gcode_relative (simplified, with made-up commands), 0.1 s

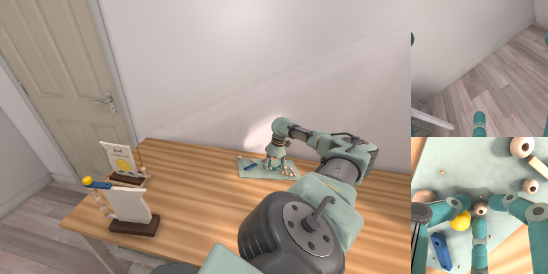R 124 -756 803, 0 -1 -100, -56 83 0, 25, tips 0 -20 147, 17 10 146, -18 10 147. L 379 487 1233, 97 4 -25, 6 -100 4, 142, tips 0 82 147, 71 -41 147, -71 -41 147. Base. Head -56 33. Camera 71 -74 1373, 47 -70 -54, -83 -56 0

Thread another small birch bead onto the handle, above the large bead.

T1 G91 G1 X0.0 Y0.0 Z0.0 A0.0 B0.0 C0.0 S15.6
